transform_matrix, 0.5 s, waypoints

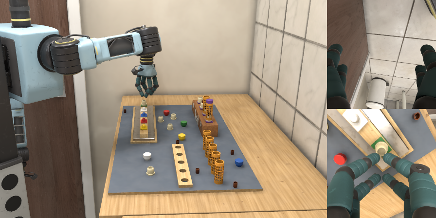R 547 -94 997, 0 1 -100, -9 100 1, 4, tips 19 -10 132, 19 10 132, -19 9 131, -19 -9 131. L 73 338 519, -11 29 -95, -68 -72 -14, 112, tips 19 66 131, 19 -66 131, -19 -66 131, -19 66 131. Base. Camera -516 -1171 1463, 69 64 -34, 68 -74 0
right matrix: -0.995 -0.095 -0.004 0.547 -0.095 0.995 0.006 -0.094 0.003 0.006 -1.000 0.997; gripper: 0.004; thumb: 0.019 -0.010 0.132; index: 0.019 0.010 0.132; middle: -0.019 0.009 0.131; ring: -0.019 -0.009 0.131
left matrix: 0.726 -0.679 -0.114 0.073 -0.629 -0.721 0.291 0.338 -0.280 -0.139 -0.950 0.519; gripper: 0.112; thumb: 0.019 0.066 0.131; index: 0.019 -0.066 0.131; middle: -0.019 -0.066 0.131; ring: -0.019 0.066 0.131
base: 0.000 0.000 0.000

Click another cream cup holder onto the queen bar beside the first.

right matrix: -0.995 -0.096 -0.002 0.546 -0.096 0.995 0.005 -0.094 0.002 0.005 -1.000 0.999; gripper: 0.003; thumb: 0.019 -0.010 0.131; index: 0.019 0.010 0.131
left matrix: 0.726 -0.678 -0.114 0.073 -0.628 -0.721 0.291 0.338 -0.280 -0.140 -0.950 0.519
